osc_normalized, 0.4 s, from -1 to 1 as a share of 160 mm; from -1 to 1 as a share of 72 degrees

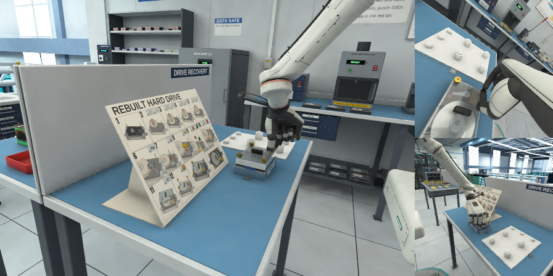R 509 -221 54, 0 -4 -100, -13 -99 4, 0, tips 25 50 154, 26 82 156, 9 61 97, -14 57 87, -29 57 79. Base. Camera 341 657 369, 43 -85 -31, -88 -47 4

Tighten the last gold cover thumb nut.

[0.008, 0.015, -0.006, 0.001, 0.001, -0.646, 0.99, 0.003, 0.006, 0.002, 0.000, 0.000, 0.000, 0.001, 0.003, -0.029, 0.004, 0.007, -0.030, -0.007, 0.007, -0.020, 0.000, 0.000, 0.000]
